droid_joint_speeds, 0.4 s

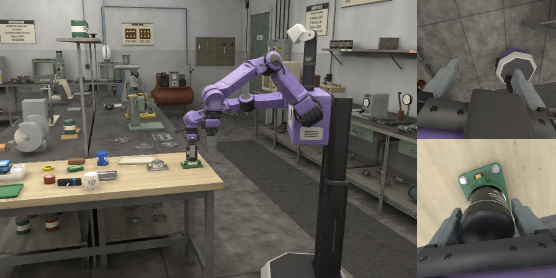R joints 87 7 63 31 -41 -88 -147, 673 -168 80, 0 0 -100, 24 -97 0, 82. L joints 144 -1 -40 90 47 -76 -25, 484 475 291, 0 0 -100, 0 -100 0, 94. Torso joints 783. Base. Camera 331 1996 698, 11 -97 -24, -99 -11 0

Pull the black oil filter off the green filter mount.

[0.09, -0.03, -0.32, 0.05, 0.27, 0.10, 1.99, 0.13, 0.00, 0.00, 0.00, 0.00, 0.00, 0.00, 0.00, 0.00, 0.000, 0.000, 0.000, 0.000]
